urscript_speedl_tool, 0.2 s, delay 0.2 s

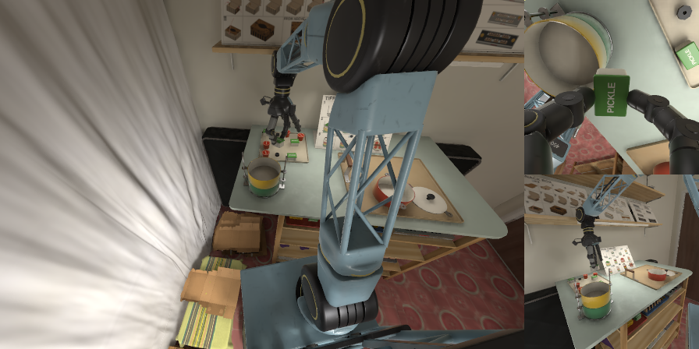R 73 467 643, -2 98 -19, 66 15 73, 33, tips 0 -30 176, 30 121 159, 0 26 178, -30 120 160. Base. Camera 696, 0 74 67, 100 0 0

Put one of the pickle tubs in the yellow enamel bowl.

speedl(in_tool([-0.029, -0.133, 0.055, 0.15, -0.06, -0.69]), a=5)
rq_move(224)
set_thumb([0.000, 0.000, 0.000])
set_index([0.000, 0.000, 0.000])
set_middle([0.000, 0.000, 0.000])
set_ring([0.000, 0.000, 0.000])
set_base([0.000, 0.000, 0.00])
